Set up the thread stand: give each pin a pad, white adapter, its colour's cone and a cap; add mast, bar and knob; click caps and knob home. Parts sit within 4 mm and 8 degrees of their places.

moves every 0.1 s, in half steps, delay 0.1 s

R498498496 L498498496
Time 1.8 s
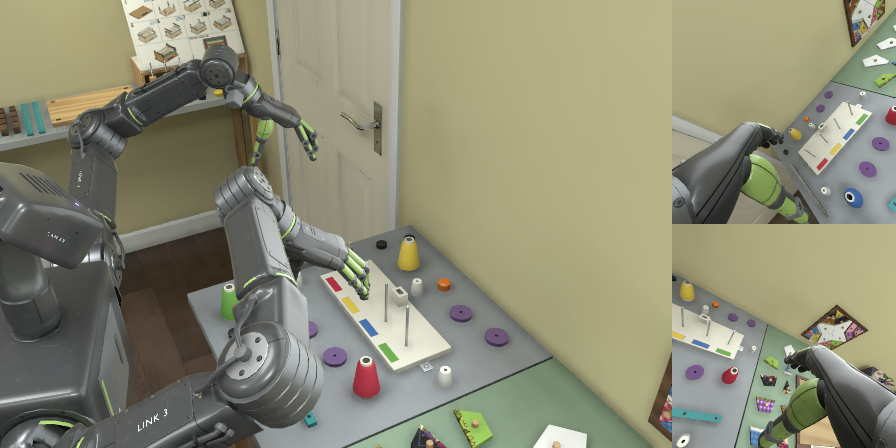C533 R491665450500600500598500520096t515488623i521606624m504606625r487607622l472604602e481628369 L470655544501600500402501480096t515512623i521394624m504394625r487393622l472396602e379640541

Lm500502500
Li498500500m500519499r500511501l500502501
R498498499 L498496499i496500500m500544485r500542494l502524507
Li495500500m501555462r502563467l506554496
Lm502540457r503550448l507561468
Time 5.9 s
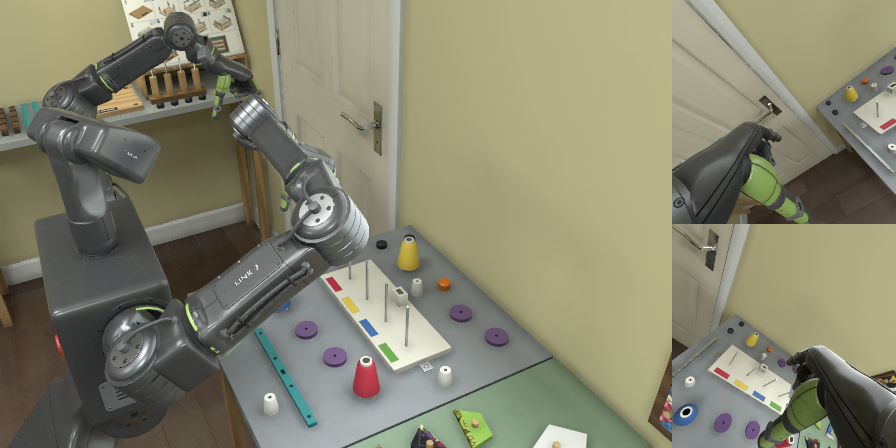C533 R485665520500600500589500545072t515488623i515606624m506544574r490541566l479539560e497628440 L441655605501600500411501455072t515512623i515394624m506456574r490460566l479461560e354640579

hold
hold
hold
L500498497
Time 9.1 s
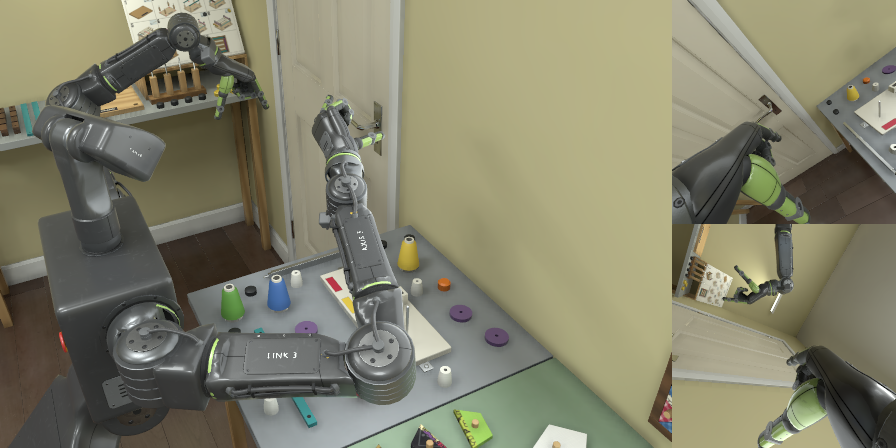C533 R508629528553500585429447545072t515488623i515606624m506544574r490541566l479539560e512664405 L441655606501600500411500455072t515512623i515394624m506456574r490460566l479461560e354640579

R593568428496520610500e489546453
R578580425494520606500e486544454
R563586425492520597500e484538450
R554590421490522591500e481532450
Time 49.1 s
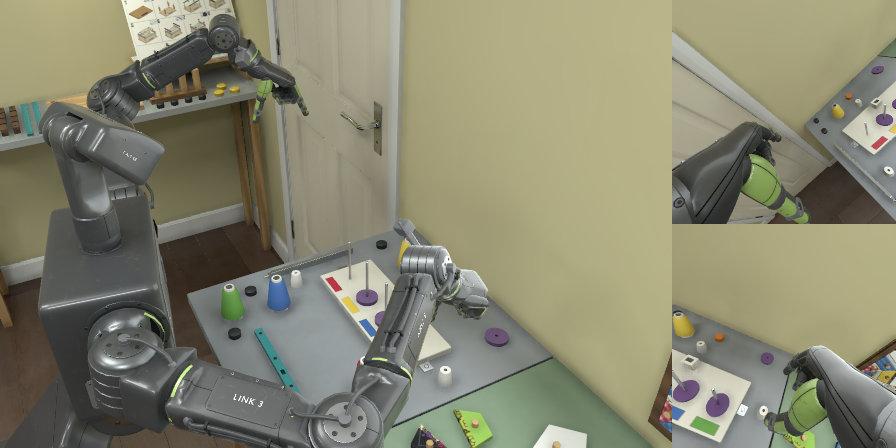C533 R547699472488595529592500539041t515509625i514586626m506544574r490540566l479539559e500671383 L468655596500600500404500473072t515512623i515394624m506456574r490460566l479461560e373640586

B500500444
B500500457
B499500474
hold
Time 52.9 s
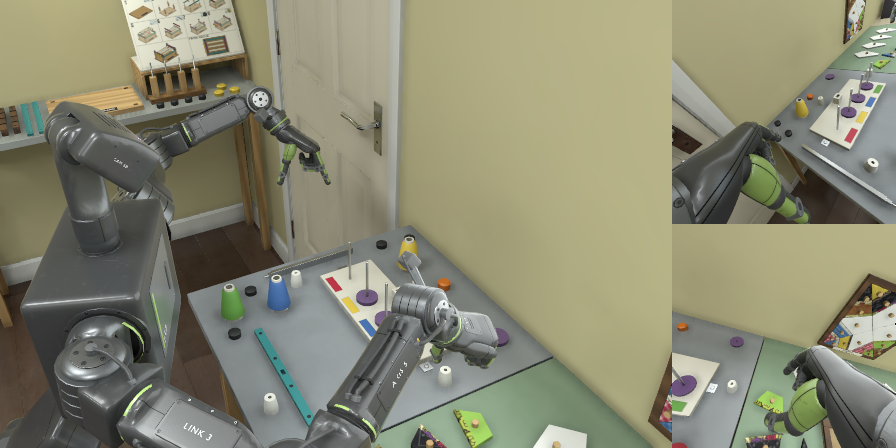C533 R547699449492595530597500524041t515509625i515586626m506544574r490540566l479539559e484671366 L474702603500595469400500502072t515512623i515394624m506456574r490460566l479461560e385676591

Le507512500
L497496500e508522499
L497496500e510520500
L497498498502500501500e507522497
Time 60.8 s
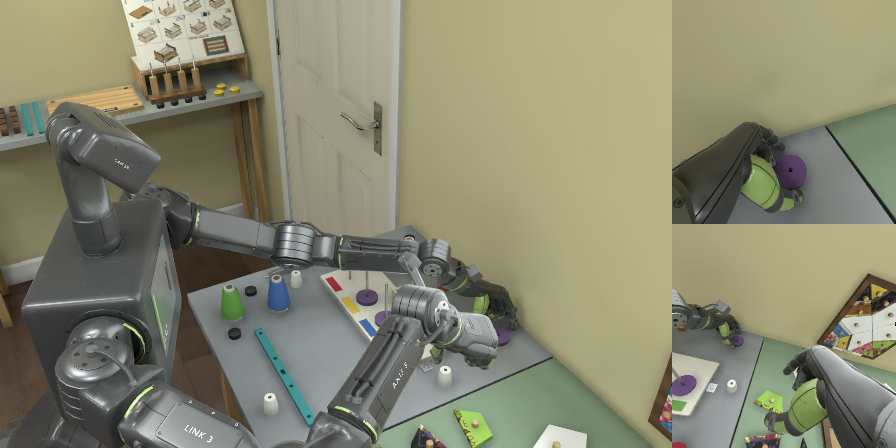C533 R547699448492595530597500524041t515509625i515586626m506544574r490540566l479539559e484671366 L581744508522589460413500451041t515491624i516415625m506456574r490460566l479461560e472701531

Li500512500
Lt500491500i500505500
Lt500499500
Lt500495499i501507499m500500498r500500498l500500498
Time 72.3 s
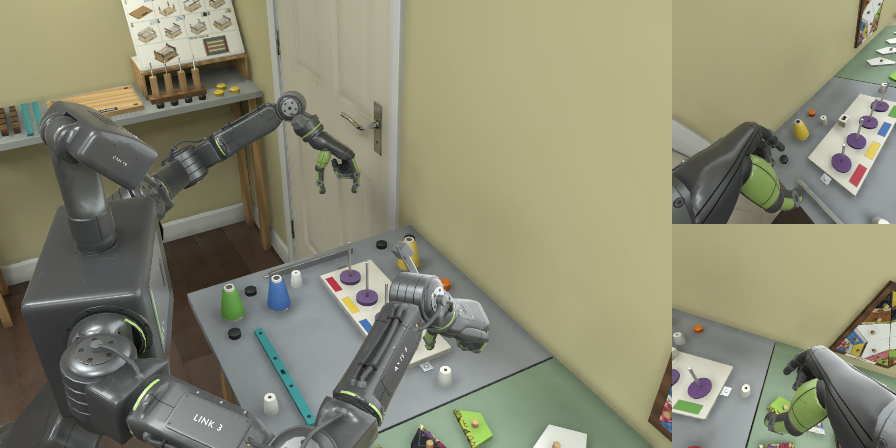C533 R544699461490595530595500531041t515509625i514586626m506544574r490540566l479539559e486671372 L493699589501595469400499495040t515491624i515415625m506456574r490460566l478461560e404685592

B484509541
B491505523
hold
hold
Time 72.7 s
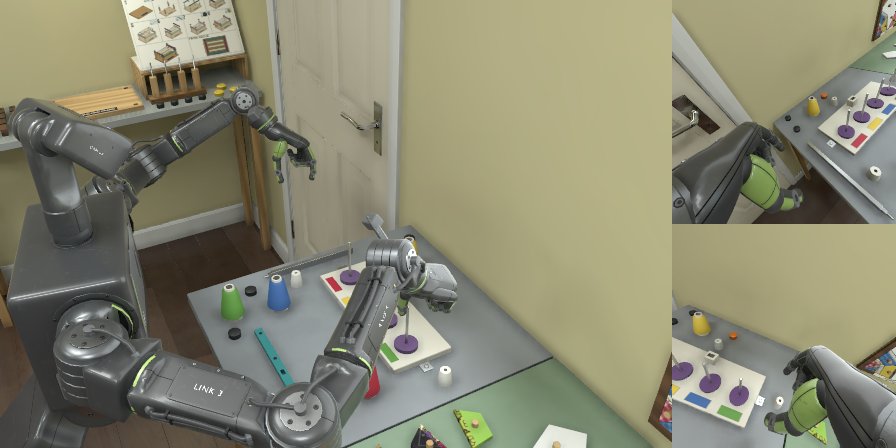C533 R535698480488595528591500541041t515509625i515586626m506544574r490540566l479539559e488671386 L471699601505595469401500485040t515491624i515415625m506456574r490460566l478461560e380685595

hold
hold
hold
hold
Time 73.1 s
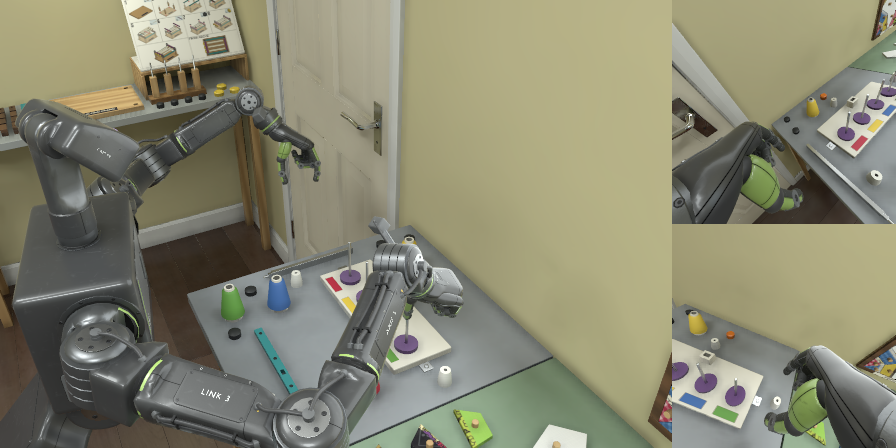C533 R536699478487595529591500541041t515509625i515586626m506544574r490540566l479539559e488671386 L473699600504595469401500485040t515491624i515415625m506456574r490460566l478461560e381685595

hold
hold
hold
R500500497
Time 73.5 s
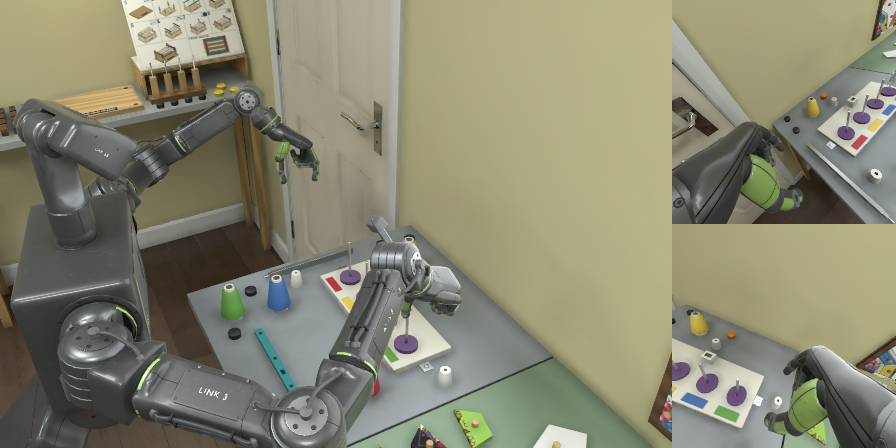C533 R536699479487595528591500541041t515509625i515586626m506544574r490540566l479539559e488671386 L473699600504595469401500485040t515491624i515415625m506456574r490460566l478461560e381685595

R507508497t500510500i501489500
R515522496498500499500
R526554494t499510500i500490500
R532584493498500499500t500503499i500496499r500500499
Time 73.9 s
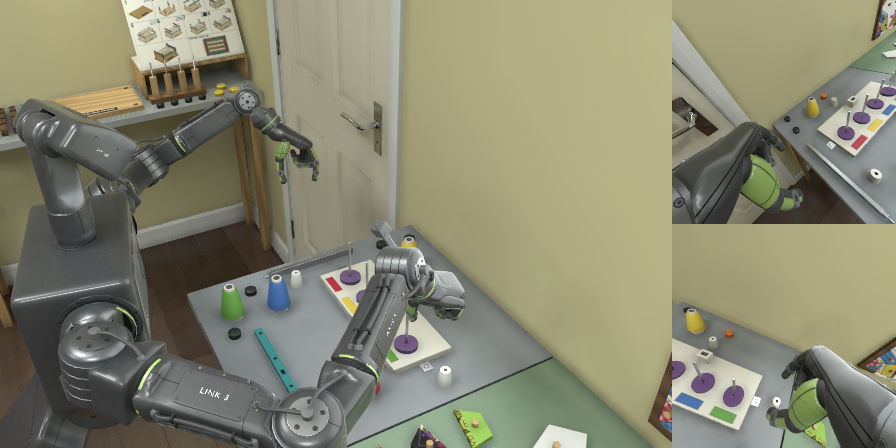C533 R539703478488595528591500541028t515517625i515576626m506544574r490540566l479539559e489672386 L473699600505595469401500485040t515491624i515415625m506456574r490460566l478461560e381685595

R533600492497500498500t500501500i500498500r499500500
R532596493t500501500i500496500r500500499
R523580495498500499500t500505499i500492499m500500498r500500498l500501498e498532513
R515564496498500499500t500501500i500501500m500500501r500500501l501500500e499520512
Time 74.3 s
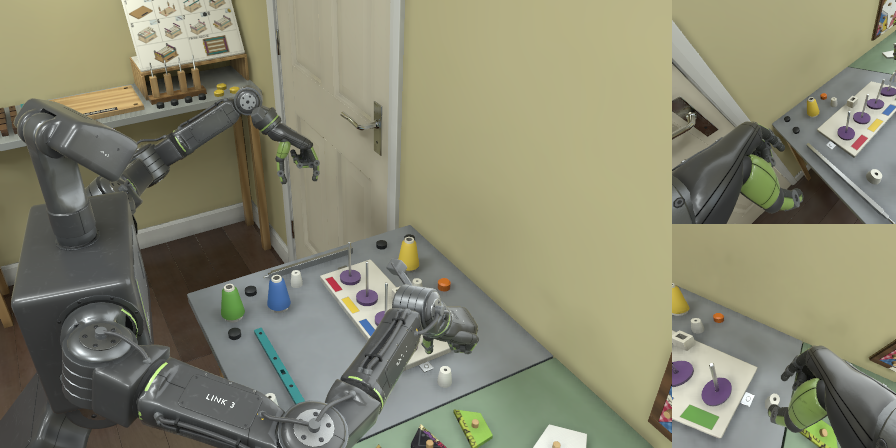C533 R546724477488596526591500541023t515520624i515572625m506544574r490540566l479539559e488681389 L473699600505595469401500485040t515491624i515415625m506456574r490460566l478461560e381685595

R510542497i500503500m500500501r500500501l500500501
R504528498
R500512497
hold
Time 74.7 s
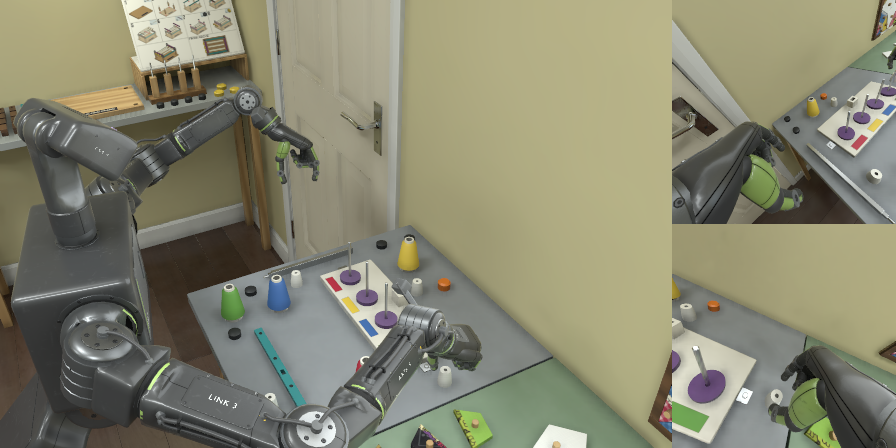C533 R548733477488596525591500541023t515520624i515573625m506544574r490540566l478539560e488685391 L473699600505595469401500485040t515491624i515415625m506456574r490460566l478461560e380685595

hold
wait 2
R498506499
R497516498
R497524498
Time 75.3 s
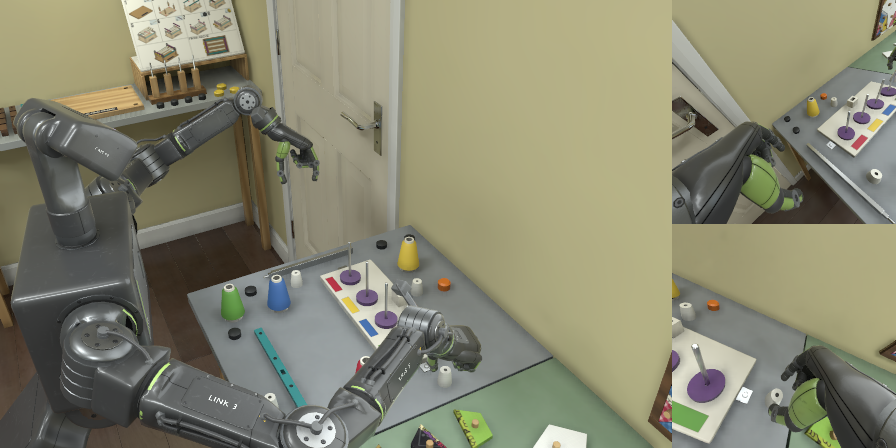C533 R548733477488596525591500541023t515520624i515573625m506544574r490540566l478539560e488685391 L473699600505595469401500485040t515491624i515415625m506456574r490460566l478461560e381685595

R498524496500500497500
R500520497
R498514499500500500500
R498506499
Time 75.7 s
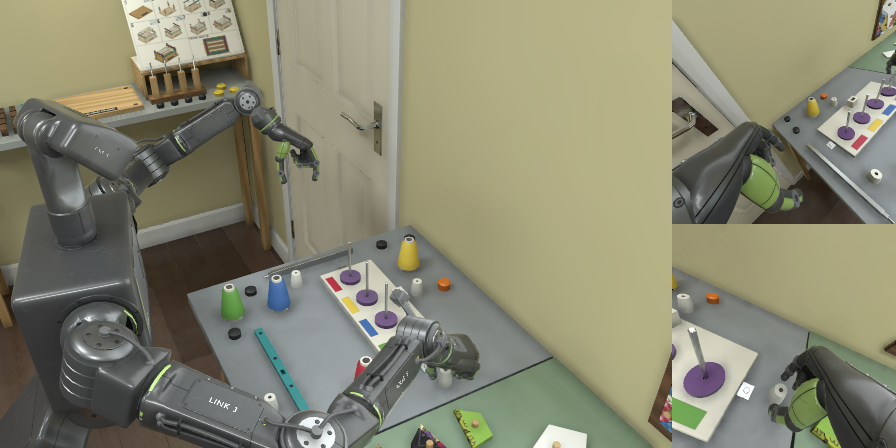C533 R548738477489596525591499541023t515520624i515573625m506544574r490540566l478539560e487688391 L473699600505595469401500485040t515491624i515415625m506456574r490460566l478461560e381685595

hold
hold
Rt500512500i500489500
R500496497t500513500
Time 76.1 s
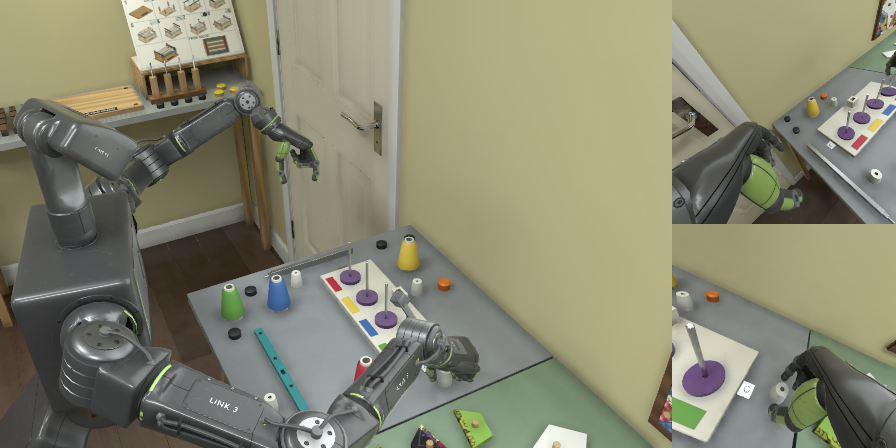C533 R548739477489596525591500541023t515521624i515573625m506544574r490540566l478539560e487688391 L473699600505595469401500485040t515491624i515415625m506456574r490460566l478461560e381685595

R498484499t500512500i501488500
R498468499t500503499i500497499l501500499
R495448504t501506497i501493497m500500498r500500498l501500498
R489432509t501510496i501489496m500500497r500500497l501500497
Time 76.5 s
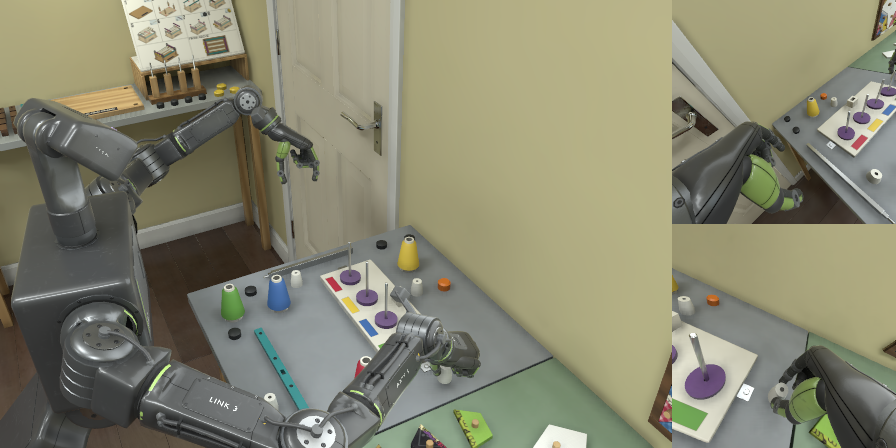C533 R547735477489596525591500541010t515529625i515564626m506544574r490540566l479539559e487687391 L473699600505595469401500485040t515491624i515415625m506456574r490460566l478461560e381685595

R481422521t501511497i501490497m500500497r500500497
R471420534m500500497r500500497l501500497e513462516
R462424547m500500497r500500497e514460525
R456432552m500500497r500500497l500500498
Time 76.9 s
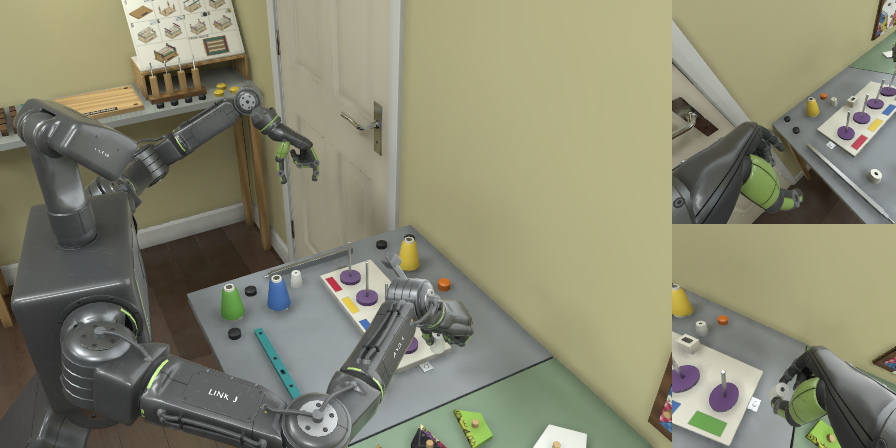C533 R543719483489596525591500541009t515530624i515564625m506544571r490540562l479539556e489681392 L473699600505595469401500485040t515491624i515415625m506456574r490460566l478461560e381685595

R453438555m500500497r500500497l500500498
R457446553
R464460543m500500497r500501497l500501498
R472474532
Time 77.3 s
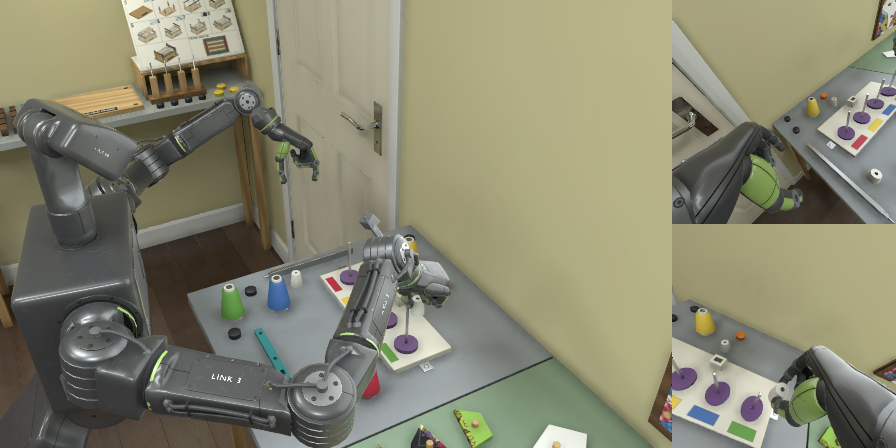C533 R533707495489596525591500541009t515530624i515564625m507544567r490540559l479539554e492674399 L473699601505595469401500485040t515491624i515415625m506456574r490460566l478461560e381685595

R482492519m500500497l500501498
R490504507
R494508501m500501498r499501499l500501499
hold
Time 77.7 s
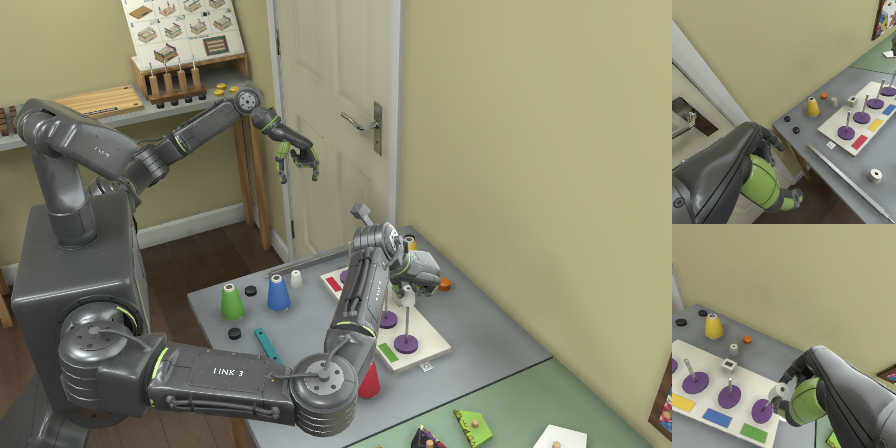C533 R530706499489596525591500541009t515530624i515564625m507544564r490541557l478541551e492674403 L473699600505595469401500485040t515491624i515415625m506456574r490460566l478461560e381685595

hold
Rr500502499l500501500
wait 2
R500500497
R501504498
R500506500
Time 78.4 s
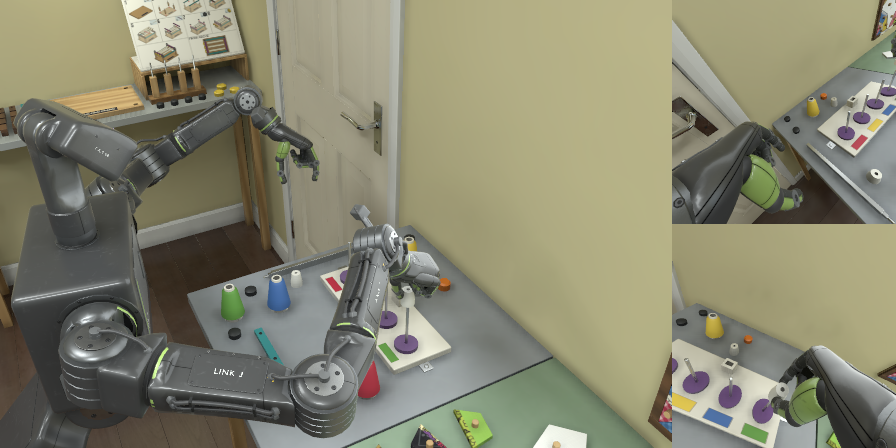C533 R530707499489596525591500541009t515530624i515564625m507545563r490543556l478542551e492674403 L473699600505595469401500485040t515491624i515415625m506456574r490460566l478461560e381685595

R498508499
R498508499
R500508497
R500508497
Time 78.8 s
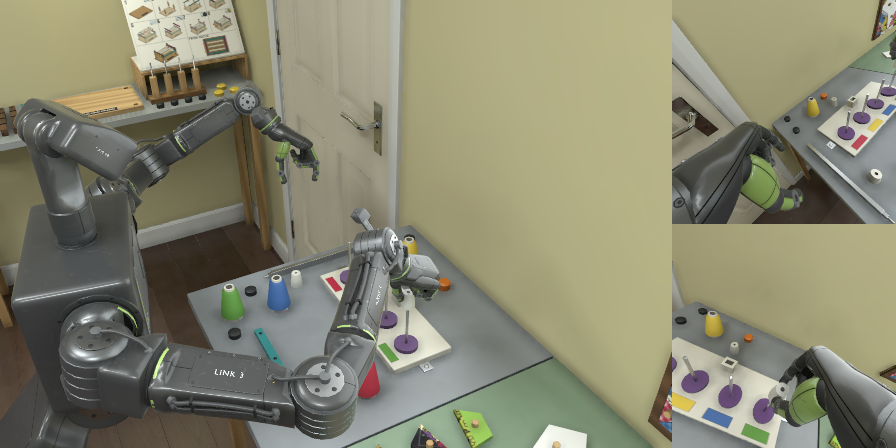C533 R530709500489596525591500541009t515530624i515564625m507545563r490543556l478542551e492675403 L473699600505595469401500485040t515491624i515415625m506456574r490460566l478461560e381685595

R500508497
R500506497
hold
hold
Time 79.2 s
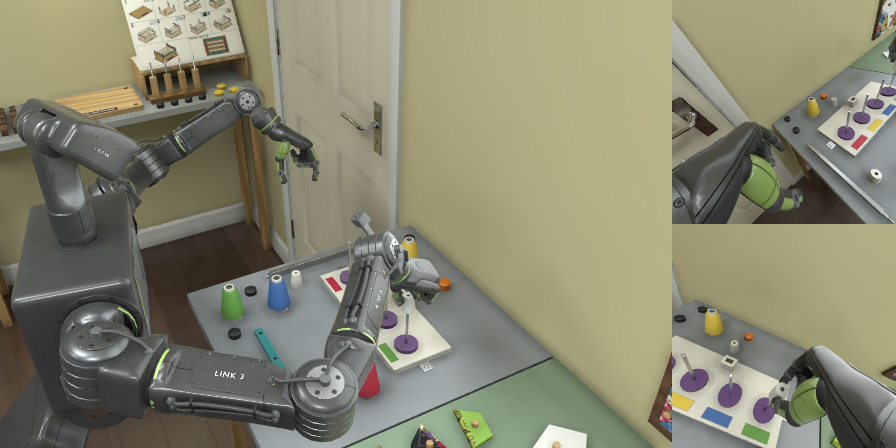C533 R531711499489596525591500541009t515530624i515564625m507545563r490543556l478542551e492676403 L473699600505595469401500485040t515491624i515415625m506456574r490460566l478461560e381685595

hold
R498510499
R498526499
R500546497
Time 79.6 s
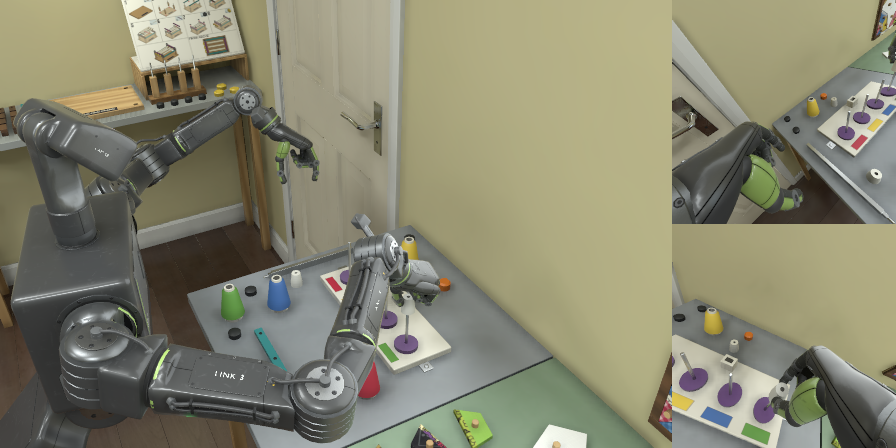C533 R531712500489596525591500541009t515530624i515564625m507545563r490543556l478542551e492677403 L473699600505595469401500485040t515491624i515415625m506456574r490460566l478461560e381685595

R500556497e495526497
R498560499e496524499
R498558499
R498548499
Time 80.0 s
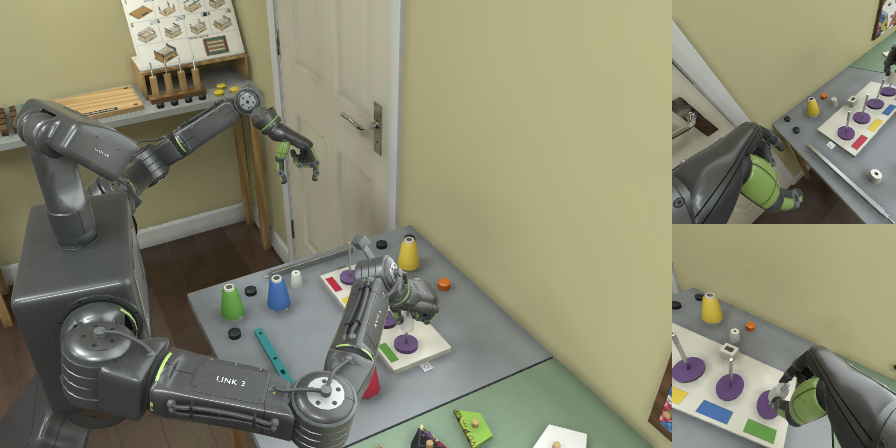C533 R531725500489596525591500541010t515530624i515563625m507545563r490543556l478542551e491682403 L473699600505595469401500485040t515491624i515415625m506456574r490460566l478461560e381685595

R500536497
R498524499
R498516499
hold
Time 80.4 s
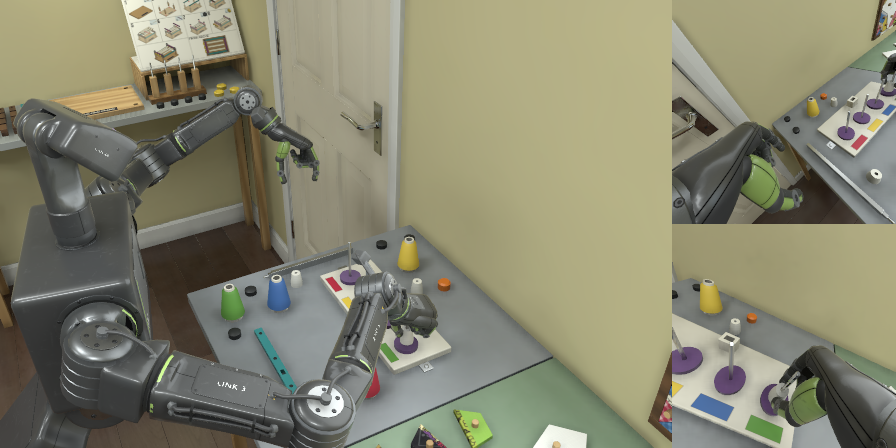C533 R530733500489596525591500541009t515530624i515563625m507545563r490543556l478542551e490687403 L473699600505595469401500485040t515491624i515415625m506456574r490460566l478461560e381685595

hold
hold
hold
R500498497t500508498i501493498 L497496480500496500500t500494500i500506500
R500496497t500503499i500498499 L496498460500490500500t500498500i500502500
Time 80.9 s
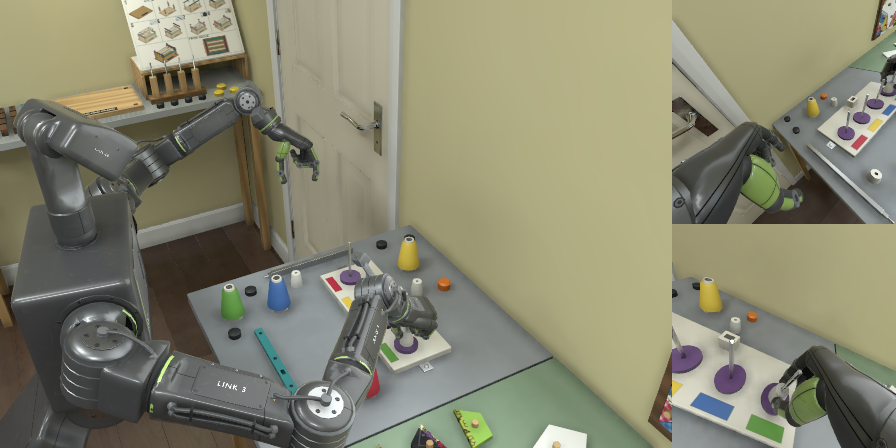C533 R530733500489596525591500541010t515530624i515563625m507545563r490543556l478542551e490687403 L473699600505595469401500485040t515491624i515416625m506456574r490460566l478461560e381685595

R498488499t500499500i500501500 L496520440502486501500t501494500i501506500m500500499r500500499l501500499
R498478499t500497500i500503500 L496546423503482500500t500496500i500505500m500501500r499500500l501500500
R498464499t500495500i500505500 L494562415502480501500m500500501
R498448496t501492500i500508500m500498503r500498503l501498503 L493564414502480501500t500497500i500505500m500500501
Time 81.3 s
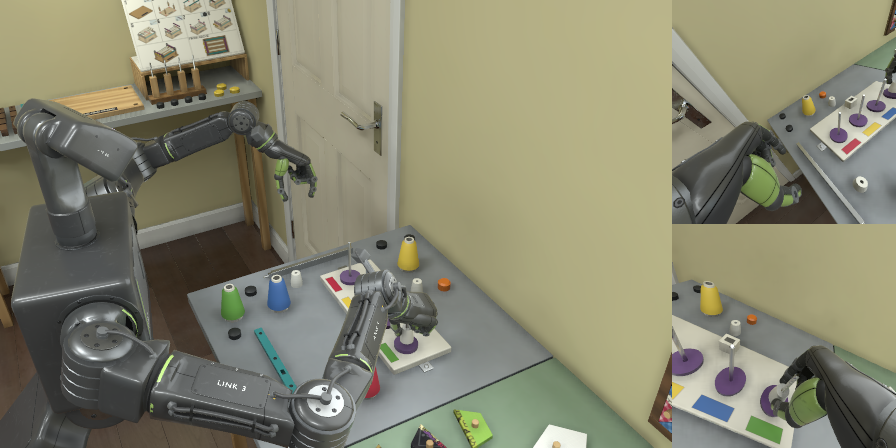C533 R530730500489596525591500541013t515527624i515566625m507545563r490543556l478542551e490686403 L472706587508595471404500473030t515485624i515423625m506457574r490460566l479461559e373684595

R500426497m500500506r500499503l500499503e509458501 L493566417502480501500t500496500
R500410493t500496500m500500507r500498506l500499504 L493568417502478501500t500496500r501500500
R508414469m500500506r500499503l500499502 L493568419502478501500t500498500i500503500m500500499
R518430439502500501500m500499505r500500502l501498504 L494566422502480501500t500494499i500508499m500500498r500500498l500500498
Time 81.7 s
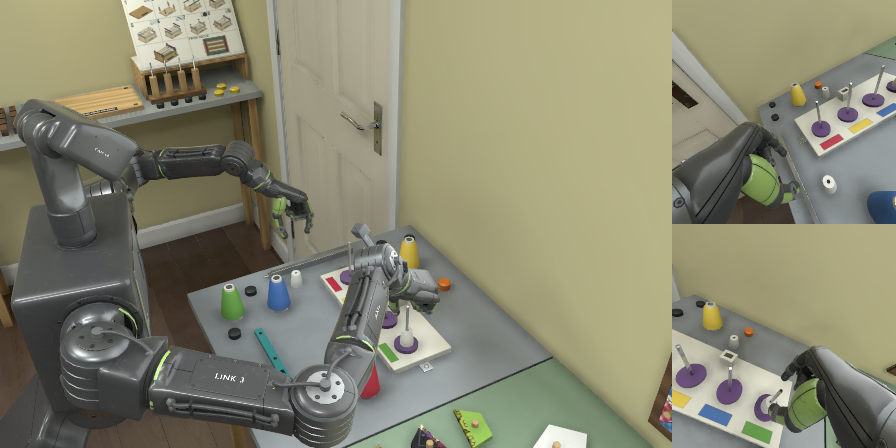C533 R531714499489596525591500541023t515520624i515573625m507544570r490541561l478541555e492678402 L471720569511596474409500459024t515481624i515426625m506457575r490460566l479461560e370686594

R527448416r500500502 L497554439502484501500t500498500i500503500m500500499r500500499l500500499
R530462406503500502500l501500504 L497542456503488500500t500500501i500498500m500500501r500500501l500500501
R528470402m500500501r500500502l501500502 L499532474501492498500t500502500r500500501l500500501
R528474402502498501500r500500502l500500501e477486432 L496524488500496500500t500501500
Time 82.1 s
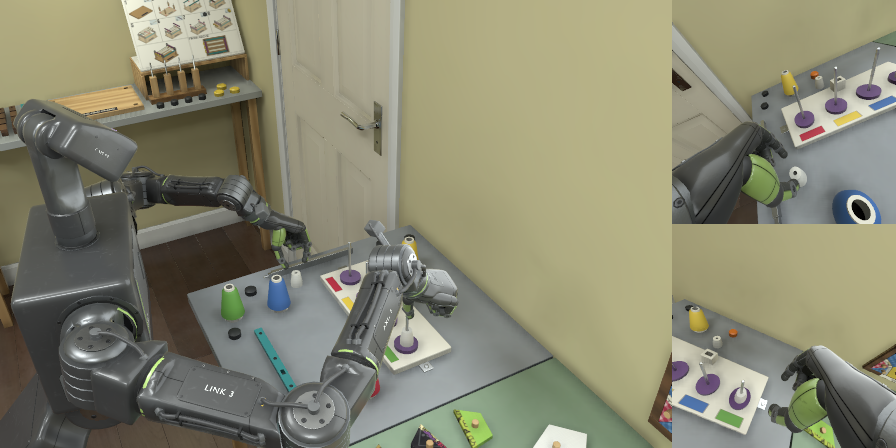C533 R537704481488596527591500541023t515520624i515573625m507543573r490541563l479539559e490674391 L471732558514596477414500449021t515479625i515429625m506457574r490460566l479461559e374699590

R529474403r500500502 L498512496
R531474404502500501500
R528478409r500499501
R526484418503500500500
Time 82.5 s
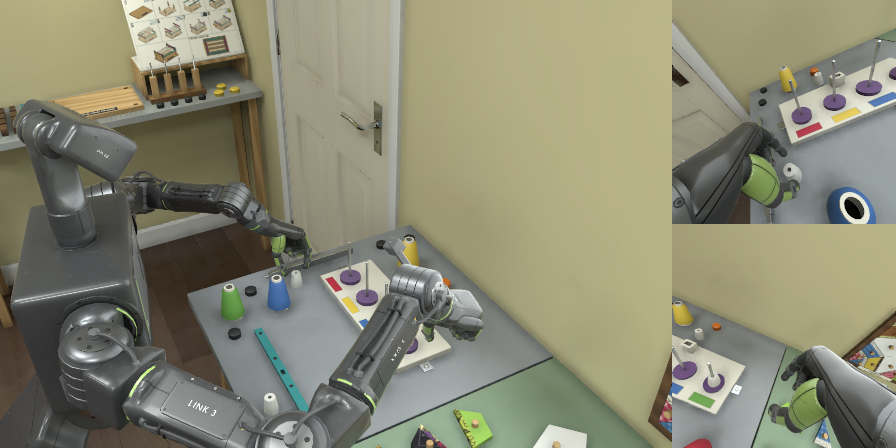C533 R544699461488595528591500541023t515520624i515573625m507543574r490541565l478539559e485672377 L471734557514596476415500448023t515480624i515427625m506457574r490460566l478461560e374701589

R520496438
R512506459
R504504481
hold
